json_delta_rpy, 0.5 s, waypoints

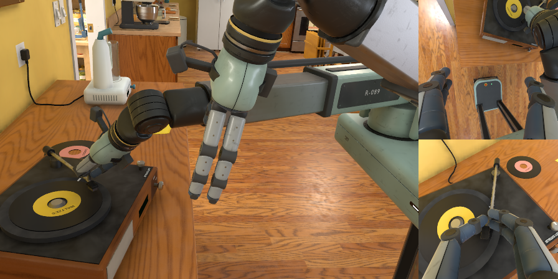R 794 -21 137, 55 -45 -71, -63 -78 0, 0, tips 0 -9 144, 12 7 146, -12 8 146. L 573 236 314, 22 -26 -94, -10 -97 24, 126, tips 0 75 145, 12 -74 147, -12 -74 147. Camera 619 679 532, -9 -90 -42, -100 8 5

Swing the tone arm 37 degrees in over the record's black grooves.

{"right": {"position": {"x": 2.3, "y": 2.8, "z": 0.1}, "rotation": {"roll": 0.0, "pitch": 0.0, "yaw": -0.7}, "thumb": {"thumb_x": 0.0, "thumb_y": -0.1, "thumb_z": 1.3}, "index": {"index_x": 0.0, "index_y": 0.0, "index_z": 1.2}, "middle": {"middle_x": 0.0, "middle_y": -1.6, "middle_z": -0.4}}, "left": {"position": {"x": -0.7, "y": 0.0, "z": 1.1}}}
